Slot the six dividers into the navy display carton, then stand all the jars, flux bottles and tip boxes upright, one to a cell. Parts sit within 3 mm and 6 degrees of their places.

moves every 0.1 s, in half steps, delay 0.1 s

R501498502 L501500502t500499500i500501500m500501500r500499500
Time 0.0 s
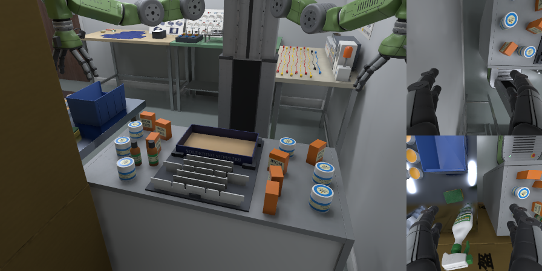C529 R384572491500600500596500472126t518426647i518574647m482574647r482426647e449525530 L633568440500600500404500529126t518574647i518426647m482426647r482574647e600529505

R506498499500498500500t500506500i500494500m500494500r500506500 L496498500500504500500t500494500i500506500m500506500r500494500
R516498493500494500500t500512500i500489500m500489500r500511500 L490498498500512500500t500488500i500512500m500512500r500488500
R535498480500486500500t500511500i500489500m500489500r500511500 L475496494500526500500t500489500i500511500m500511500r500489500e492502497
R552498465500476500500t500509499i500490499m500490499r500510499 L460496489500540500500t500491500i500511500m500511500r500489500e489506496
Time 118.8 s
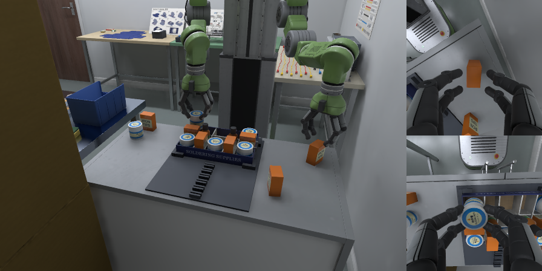C529 R494604474500600500596500471034t519475646i518525646m482523646r482476646e494563547 L592608438500600500568500427043t519530646i518471646m482470647r482529646e590552515

Ri501483495m501485495r501517495
Ri501483495m501485495r501517495
Ri501483495m501485495r501517495
R499500503i501483495m501485495r501517495 L499498503
R497500503i501483495m501485495r501517494
Ri501483495m501485495r501517494
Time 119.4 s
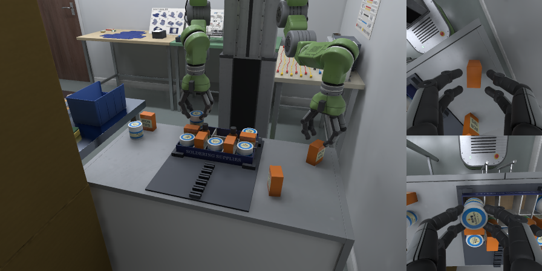C529 R494604474500600500596500471034t519475646i518525646m482523646r482476646e494563548 L592608438500600500567500426043t519530646i518471646m482470647r482529646e590552515

Ri502483495m502485495r501517494 L498498501
Ri502483495m502485495r502517495
Ri502483495m502485495r502517495 L499498503
R500500500498500501500i502483495m502485495r502517495 L499502503
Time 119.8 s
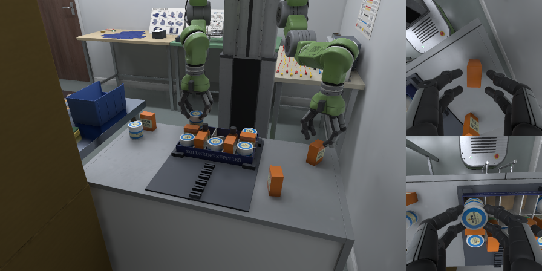C529 R494604474500600500596500471034t519475646i518525646m482523646r482476646e494563548 L592608438500600500567500426043t519530646i518471646m482470647r482529646e590552515

R500502500496500502500i502483495m502485495r502517494 L499506503
R501512502497500503500i502483495m502485495r502517494 L499514503t500495500i500504500m500505500r500496500
R501526502i502483494m502485495r502517494 L501522502
R501538502498500501500i502483495m502485495r502517495 L501524502t500495500i500505500m500506500r500496500
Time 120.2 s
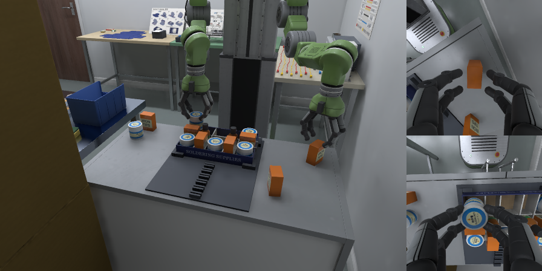C529 R494605473499600499596501471034t519475646i518525646m482523646r482476646e495564548 L592609438500600500567500426041t519528646i518471646m482471647r482529646e590552515

R499544503i502483495m502485495r502517495 L501516502t500495500i500504500m500506500r500496500
R499538503i502483495m502485495r502517495 L499508503t500495500i500504500m500506500r500496500
R499526503i502483494m502485495r502517494 L499502503t500495500i500504500m500506500r500496500
R501512502i502483495m502485495r502517494 Lt500499500i500501500m500502499r500499500
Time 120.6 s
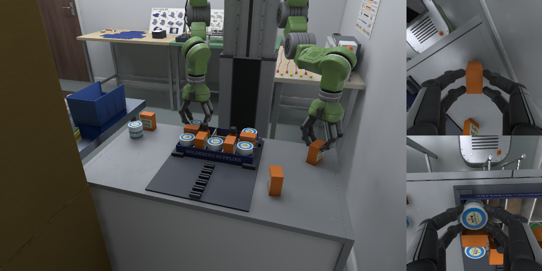C529 R494614473498600499596501471034t519475646i518525646m482523646r482476646e495567550 L592613438500600500567500426030t519522647i518476646m482478647r482524646e590554515

Ri502484495m502485495r502517494 Lt500495498i500508498m500509497r500492498
Ri502484495m502485495r502517494 Lt500490496i500515495m500516494r500485495
Ri502484495m502485495r502517494 Lt500487495i500518494m500519493r500481494
Ri502484495m502485495r502517494
Ri502484495m502485495r502517494 Lr500483494
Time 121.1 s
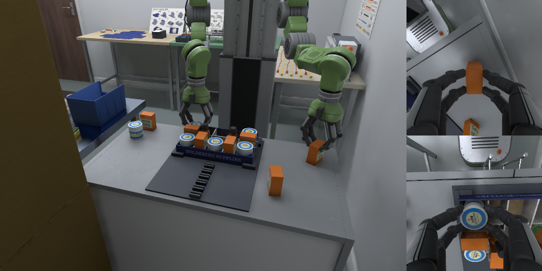C529 R494615473499600498596501471034t519475646i518524646m482523646r482476646e495568550 L592613438500600500567500426026t519521646i518478646m482480646r482522646e590554515

R499504503t499508498i502488497m502489497r502513496 L500496500
R499502503t500503499i501496499m501496499r501504499 L500484500
Rt500499500i500501500m500501500r500499500 L498470501
Rt500499500i500501500m500501500r500499500 L490458507500498500500
Rt500498500i500502500m500502500r500499500 L479452512500496500500
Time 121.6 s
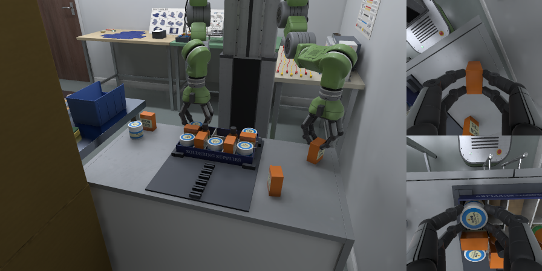C529 R494615473499600498596501471036t519474646i518525646m482524646r482475646e495568550 L592611438500600500567500426026t519521646i518478646m482480646r482522646e590553515

Rt500498500i500502500m500502500r500498500 L458450519500490500500
R500498504t500494500i500505500m500507500r500494500 L437450526500484500500
R499488503t499494500i500506500m500507500r500493500 L415452536500480500500
R499478503t499497500r500495500 L401452542500476500500
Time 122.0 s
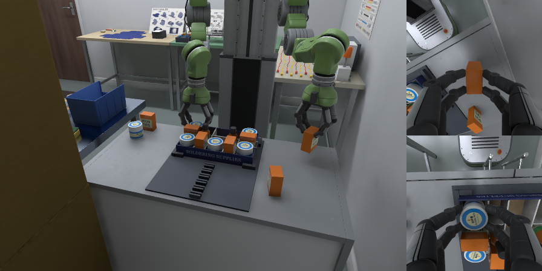C529 R494615473498600498596501471042t520470646i518529646m482528646r482472646e495568550 L584601441500600499572500431026t519521646i518478646m482480646r482522646e588550517

R499470503r500498500 L390456547503472501500
R499466503 L383462548503470501500
R490464502500498500500 L381472548501470502500
R477468502502496499500t500499500m500501500r500499500 L381480548501472502500
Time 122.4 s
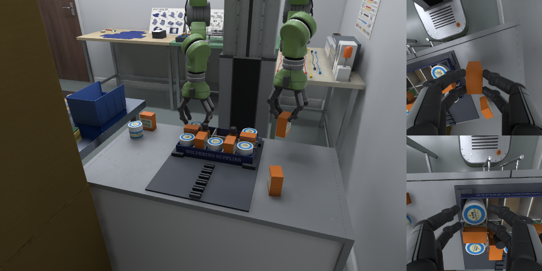C529 R494610473498600498596501471050t519467646i518533646m482533646r482467646e495566550 L563592450501600500584499445026t519521646i518478646m482480646r482522646e585549521

R452478506502494499500 L385490547501472502500
R429488508502492499500 L391496544501474502500
R404496510500488500500i500501501 L410502538501478502500
R387500511500484500500 L431506531501482502500e479506492
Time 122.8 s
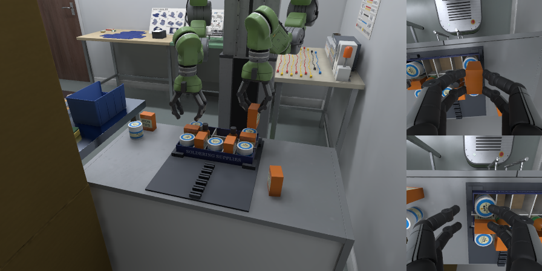C529 R485605474499600499597500475051t519466646i518533646m482533646r482467646e493564549 L540590459501600499593499463026t519521646i518478646m482480646r482522646e579550521

R374506512501484502500 L456514520501488502500e487508495
R371508511501484502500 L477520512501494502500e493510499
R371512511501484502500 L492528506
R380512510501484502500 L497530503
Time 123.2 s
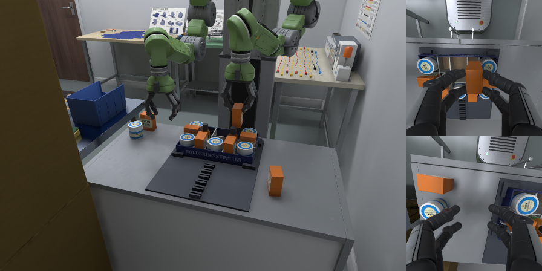C529 R460606476500600499599500486052t519466646i518534647m482533646r482466646e488562546 L529592463501600500596499472026t519521646i518478646m482480646r482522646e576552520

R399514510501486502500 L501528502
R424512507501490502500 L503522501
R452512506501494502500 L503514501
R473508503 L503508501
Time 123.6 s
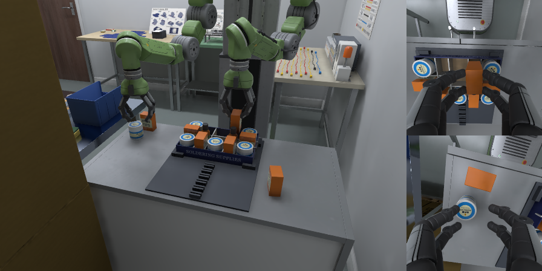C529 R439609478501600500600499496052t519466646i518534647m482533646r482466646e480561541 L529598463501600500596499472026t519521646i518478646m482480646r482522646e577555520

R490506502499498503500
R499504503 L503500501
R503504501
hold
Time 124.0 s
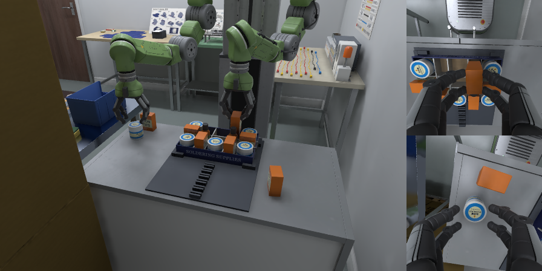C529 R435611478500600500600500497052t519466646i518534647m482533646r482466646e479561541 L529599463500600500596500472026t519521646i518478646m482480646r482522646e577556520

R503498501
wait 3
R503498501
R504498500 L505500502
hold
